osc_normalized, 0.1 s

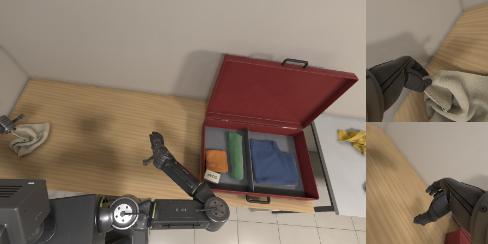R 389 -322 1003, 23 3 -97, 96 15 23, 66, tips 13 0 105, 18 78 105, 3 79 105, -11 80 102, -23 80 90. L 588 436 892, 0 0 -100, -55 -83 0, 0, tips 13 -37 102, 14 -51 105, 3 -49 105, -11 -44 102, -23 -45 92. Base. Camera 37 -314 1965, 43 -17 -89, -14 -98 12

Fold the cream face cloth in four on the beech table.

[0.000, 0.000, 0.000, 0.000, 0.000, 0.000, -0.65, 0.000, 0.000, 0.000, 0.000, 0.000, 0.000, 0.000, 0.000, 0.000, 0.000, 0.000, 0.000, 0.000, 0.000, 0.000, -0.008, -0.030, 0.051, 0.009, -0.010, -0.069, 1.00, 0.000, 0.000, 0.000, 0.000, 0.000, 0.000, 0.000, 0.000, 0.000, 0.000, 0.000, 0.000, 0.000, 0.000, 0.000, 0.000, 0.000, 0.000]
